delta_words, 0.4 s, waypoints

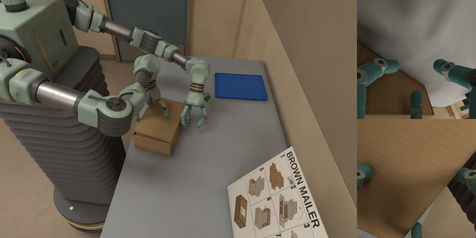R -123 693 719, -4 100 1, -95 -4 30, 119, tips 0 -73 145, 56 32 147, -56 32 147. L 56 747 701, -16 87 -47, 95 0 -31, 54, tips 0 35 147, 31 -18 147, -30 -18 147. Base. Camera 802, 0 72 70, 100 0 0

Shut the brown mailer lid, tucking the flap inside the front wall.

R left 3 down 6 tipaway 2 tipleft 7 open 1t500506502i503502499m497502499 L right 0 close 1t500500500i499499500m500500500 B500500501
